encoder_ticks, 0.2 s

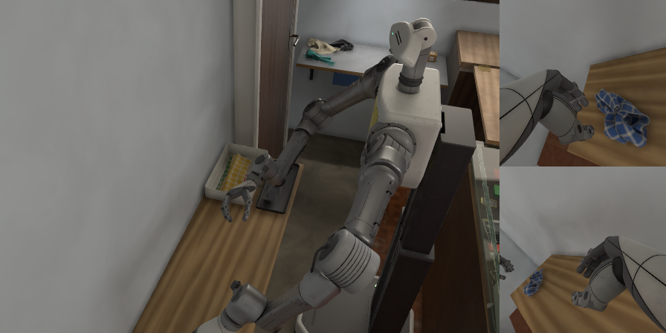R joints 40 22 -80 84 -13 -8 132, 524 185 168, -27 84 -47, 95 31 0, 35, tips 14 25 134, 25 76 136, 7 76 135, -12 77 132. L joints 30 95 -91 98 1 -26 129, 451 668 152, 0 0 -100, -80 -60 0, 36, tips 14 -25 134, 25 -77 135, 7 -77 136, -12 -78 131. Torso joints 910. Base. Camera 178 1222 1371, 21 -72 -66, -96 -29 1
2499,2298,1142,3005,1902,1960,3545,35,14,25,134,25,76,136,7,76,135,-12,77,132,2391,3133,1016,3162,2055,1750,3518,36,14,-25,134,25,-77,135,7,-77,136,-12,-78,131,910,0,0,2048

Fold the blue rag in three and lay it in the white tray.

2500,2298,1142,3005,1903,1961,3545,35,15,25,135,25,76,136,7,76,135,-12,76,132,2420,3121,1002,3179,2133,1692,3502,36,15,-25,135,25,-76,135,7,-77,136,-12,-78,131,910,0,0,2048
